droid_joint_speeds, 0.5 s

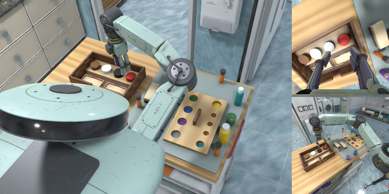R joints 18 112 -81 91 -69 97 102, 672 271 112, 1 1 -100, -43 -90 -1, 57. Torso joints 620. Base. Camera -87 -342 997, 55 36 -75, 48 -88 -8

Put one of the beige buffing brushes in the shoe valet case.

[0.70, -0.18, 0.23, 0.54, -0.06, 0.06, -0.98, 0.53, 0.000, 0.000, 0.000, 0.000]
